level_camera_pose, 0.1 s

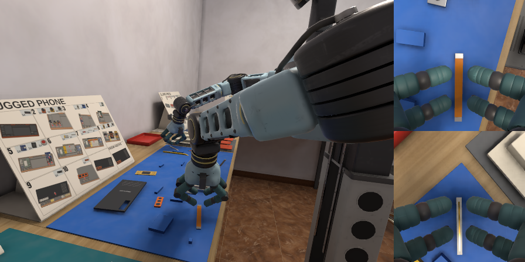R -112 304 1082, -22 93 30, 81 0 59, 13, tips 19 -15 109, 19 14 109, -19 14 109, -19 -14 109. L 26 296 512, 0 95 30, 100 0 -2, 14, tips 19 15 109, 19 -15 109, -19 -16 109, -19 16 109. Base. Camera 326, 1 21 98, 100 -6 0
R472576520478593530581500559013t500500500i500500500m500500500r500500500 L507574378500595530600500498014t500500500i500500500m500500500r500500500 B500500500

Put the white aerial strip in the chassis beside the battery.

R472580520478593530580500560013i500499500r500501500 L507574378500595530600500498015i500499500r500499499
